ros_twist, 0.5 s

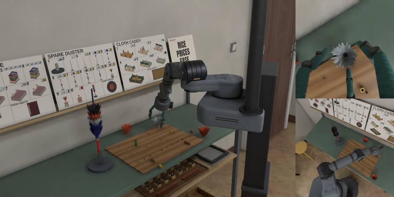R 573 -396 62, 32 -29 -90, -26 -94 21, 98. Base. Camera -136 1270 888, 40 -85 -35, -91 -41 -4

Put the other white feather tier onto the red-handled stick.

twist: {linear: {x: 0.000, y: 0.000, z: 0.000}, angular: {x: 0.00, y: 0.00, z: 0.00}}
gripper: {position: 0.054}
cmd_vel: {linear: {x: 0.000, y: 0.000}, angular: {z: 0.000}}
